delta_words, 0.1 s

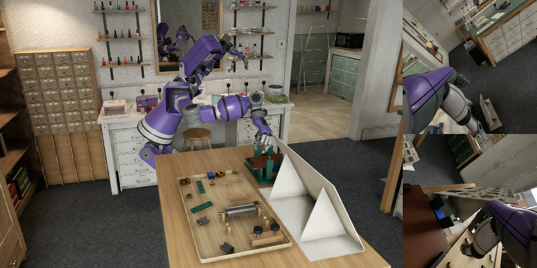R 244 566 1205, -31 93 -21, 53 -2 -85, 18, tips 16 23 124, 15 70 125, 6 43 73, -10 41 66. L 260 375 2160, 0 100 0, -97 0 -24, 96, tips 15 12 123, 21 -106 124, 4 -106 125, -13 -107 122. Base. Camera 1580, -1 37 93, 100 2 0

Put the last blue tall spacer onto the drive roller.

R left 46 down 15 away 5 tipaway 1 ccw 14t500501500i500500500m500501501r500500500 L right 0 tipaway 0 B500500500
